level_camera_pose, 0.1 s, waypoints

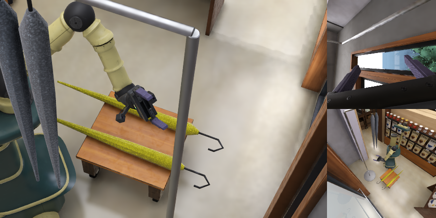R 32 1450 907, 46 -55 -69, 43 83 -37, 110. Camera 2527, 3 84 54, 100 -4 0
R508863477546445431543583463110

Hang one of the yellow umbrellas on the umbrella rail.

R509864477
